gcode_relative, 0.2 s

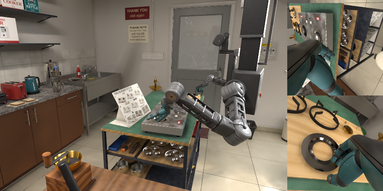R 503 -580 944, -1 -1 -100, 99 -14 -1, 30, tips 15 24 124, 23 69 125, 6 69 125, -10 40 66. L 346 642 1105, 71 29 -64, -3 92 38, 96, tips 15 12 123, 21 -106 124, 4 -106 125, -13 -107 122. Base. Camera -154 1476 1496, 54 -80 -26, -83 -56 0

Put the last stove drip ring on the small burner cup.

T1 G91 G1 X5.7 Y11.1 Z-13.8 A0.2 B-0.1 C0.2 S30.0
